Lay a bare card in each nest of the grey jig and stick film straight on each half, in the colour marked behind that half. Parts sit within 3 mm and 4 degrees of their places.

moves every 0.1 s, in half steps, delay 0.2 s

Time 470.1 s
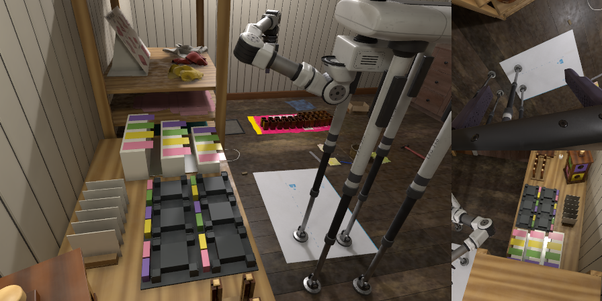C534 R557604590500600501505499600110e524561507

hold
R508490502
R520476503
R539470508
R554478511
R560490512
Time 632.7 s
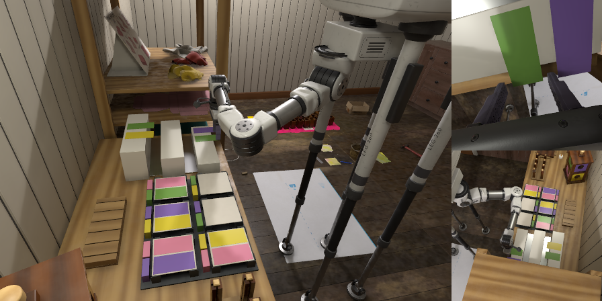C534 R497653505500600500481500598062e520604418

R499514498500502500500
R499528498
R496534497
R495526498
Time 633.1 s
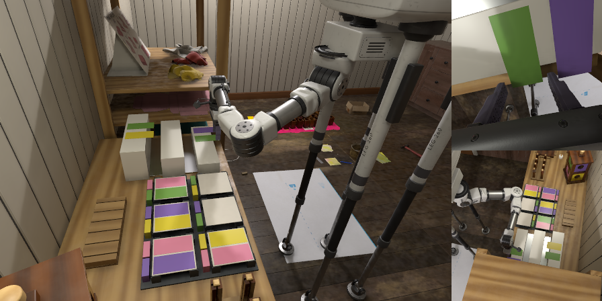C534 R497656505500600500482500598062e521605418

R496514500
hold
hold
R499500498500500500484
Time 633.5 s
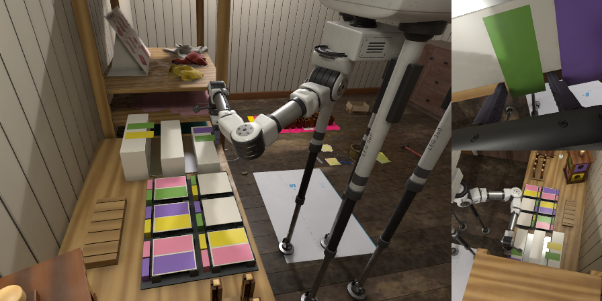C534 R497659505500600500482500598062e521606418

hold
hold
hold
hold
hold
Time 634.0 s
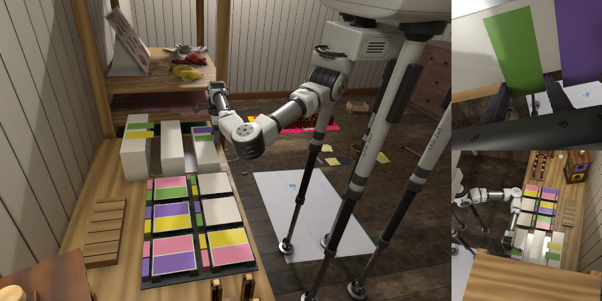C534 R496659505500600500482500598050e521606418

R500500500500500500495
R500494500
R500488500
R500488500
hold
R503496501
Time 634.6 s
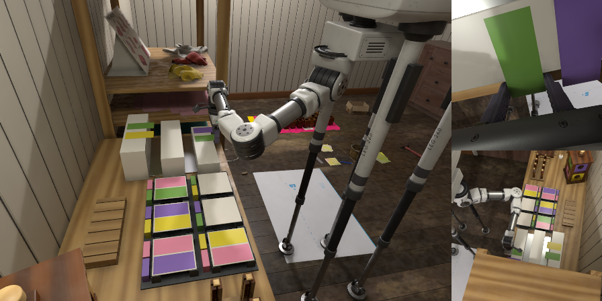C534 R496658505501600500482500598050e521606418

R503496501
hold
R504496500
hold
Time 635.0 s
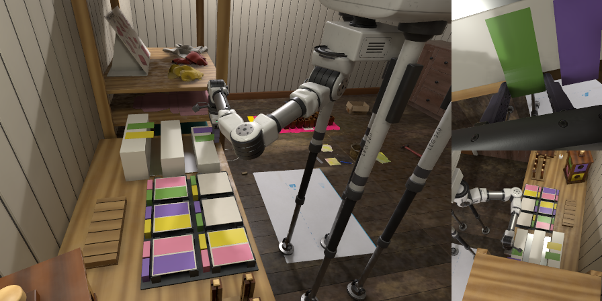C534 R496658505500600500482500598050e521606418

R503500501
R503500501
hold
R503500501
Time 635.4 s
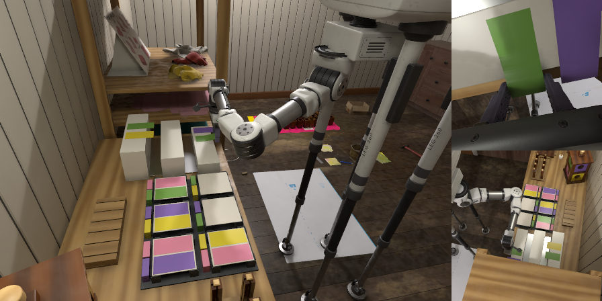C534 R497657505500600500482500598050e521606418

hold
hold
hold
hold
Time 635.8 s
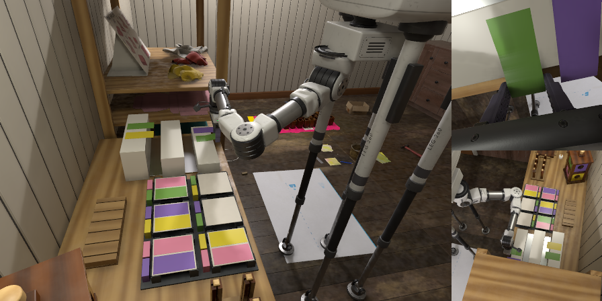C534 R497657505500600500482500598050e521606418

hold
R502476495e497482495
R504452486e497470490
R506424478e498454480
R507412468e501426469
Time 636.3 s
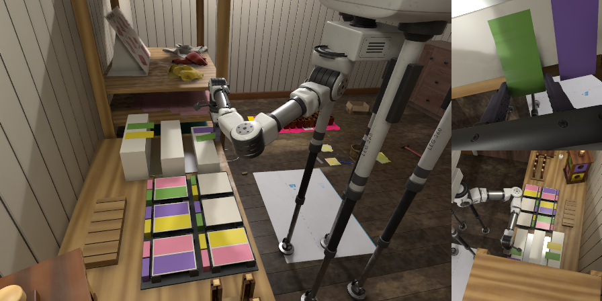C534 R497655504500600500482500598050e521605417

R509420442e522424449
R514442414e553452427
R516468394500500500500e579484417
R519484386e591494421
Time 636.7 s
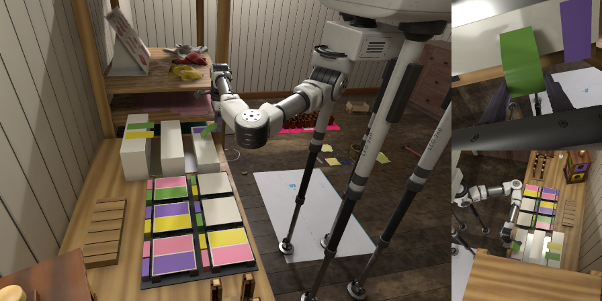C534 R499639496500600500482500598050e522593411

R519498386e601498423
R519504386
R518510385
R518512385
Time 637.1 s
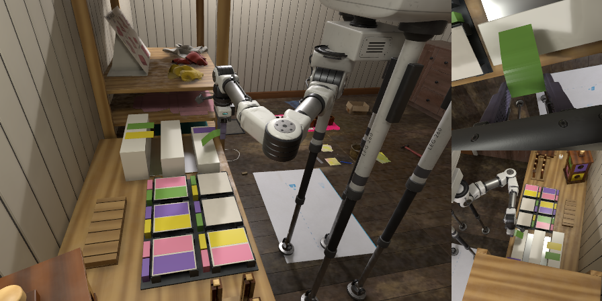C534 R503636473500600500482500598050e540591395

R519514386e613502457
R519514386e611496465
R518514385e609496473
R516514386e602498482
